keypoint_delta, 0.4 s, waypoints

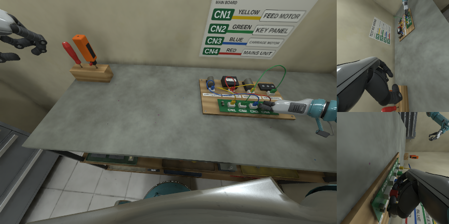R 443 414 321, 1 69 73, -99 -7 8, 7, tips 11 31 106, 18 62 108, 6 45 63. L -344 157 272, -21 93 31, -83 0 -56, 14, tips 17 -26 106, 18 -67 108, 6 -44 74. Base. Camera 1249, 0 83 56, 100 0 0

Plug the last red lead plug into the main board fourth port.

R494480504516496500505500501t505495500i499505499m500499512 L500500500496500498504500503t499500501i500499500m500500500 B500500500
